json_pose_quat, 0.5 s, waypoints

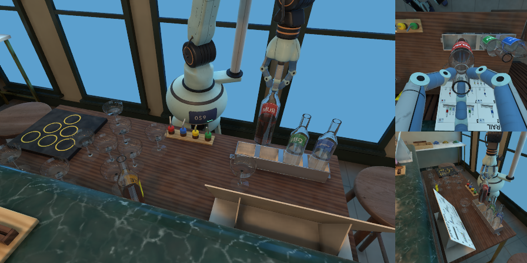R 415 144 348, 1 -2 -100, 86 51 0, 19, tips 0 -17 146, 15 10 146, -15 9 146. Base. Camera 1004 -227 714, -75 16 -64, 21 98 -1
{"arm": {"position": [0.415, 0.144, 0.348], "rotation": [0.009, 0.492, 0.870, -0.006], "gripper": 0.019, "thumb": [0.000, -0.017, 0.146], "index": [0.015, 0.010, 0.146], "middle": [-0.015, 0.009, 0.146]}, "base": [0.000, 0.000, 0.000]}

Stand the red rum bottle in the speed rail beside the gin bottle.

{"arm": {"position": [0.431, 0.173, 0.315], "rotation": [0.007, 0.505, 0.863, -0.002], "gripper": 0.021, "thumb": [0.000, 0.012, 0.128], "index": [-0.018, -0.013, 0.116], "middle": [0.019, -0.011, 0.118]}}
